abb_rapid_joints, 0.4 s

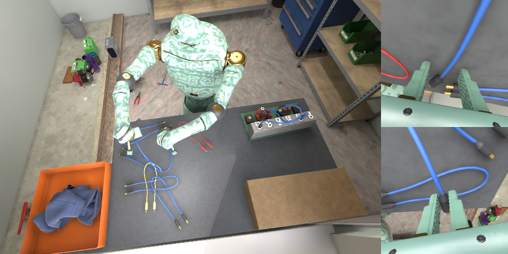R joints 116 11 -112 42 -122 137 -61, 615 -205 95, -27 -22 -94, 60 -80 1, 14. L joints 94 -3 -79 46 -117 125 33, 522 -44 16, -48 -23 -85, 44 -90 0, 43. Torso joints 233. Base. Camera 918 273 1028, -42 -19 -89, -28 96 -7
T_ROB_R: MoveAbsJ [116.2,10.6,-112.1,41.8,-122.1,136.9,-61.3], vmax, fine, tool0;
T_ROB_R: g_MoveTo 14.4;
T_ROB_L: MoveAbsJ [93.8,-2.6,-78.6,46.3,-117.3,125.2,33.3], vmax, fine, tool0;
T_ROB_L: g_MoveTo 42.6;
Set_torso [233.0];
Set_base [0.0,0.0,0.0];

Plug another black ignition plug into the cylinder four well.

T_ROB_R: g_MoveTo 0.4;
T_ROB_L: MoveAbsJ [93.3,-0.6,-78.2,50.0,-117.3,125.0,35.0], vmax, fine, tool0;
T_ROB_L: g_MoveTo 56.0;
